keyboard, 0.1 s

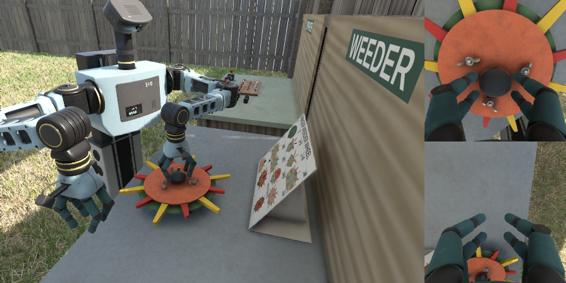R -263 421 418, 1 100 -2, -97 1 26, 30, tips 19 -23 131, 19 23 131, -19 23 131, -19 -23 131. L -105 508 731, 0 100 0, -90 0 -45, 57, tips 19 37 131, 19 -37 131, -19 -37 131, -19 37 131. Base. Camera 619, 1 46 89, 100 -3 0

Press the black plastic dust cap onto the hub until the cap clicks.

R> x1 L> r3 z5 thumb 0 7 0 index 0 -6 0 middle 0 -6 0 ring 0 7 1
